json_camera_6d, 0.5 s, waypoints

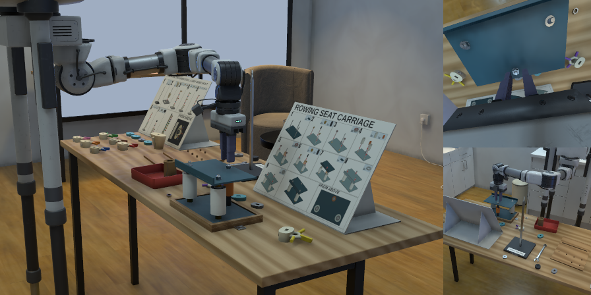R 16 24 1604, 0 97 23, -49 -20 85, 22. Base. Camera 539, 0 -97 -23
{"arm": {"position": [0.016, 0.024, 1.604], "rotation": [-0.873, 0.112, -0.474, -0.487, -0.204, 0.849], "gripper": 0.022}, "base": [0.000, 0.000, 0.000]}

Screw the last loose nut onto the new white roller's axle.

{"arm": {"position": [-0.119, -0.006, 1.699], "rotation": [-0.463, 0.202, -0.863, -0.886, -0.105, 0.451], "gripper": 0.025}, "base": [0.000, 0.000, 0.000]}
